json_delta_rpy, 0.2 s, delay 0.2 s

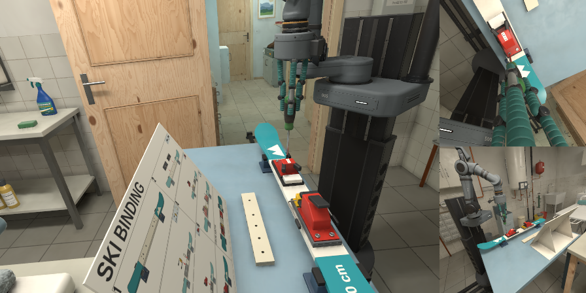R 406 26 242, -1 0 -100, 95 -30 -1, 31. Base. Camera 960 476 471, -49 -75 -45, -81 58 -7

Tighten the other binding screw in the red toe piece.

{"arm": {"position": {"x": 0.4, "y": 0.0, "z": -1.5}, "rotation": {"roll": 0.0, "pitch": 0.2, "yaw": 17.5}, "grip": 0.12}}
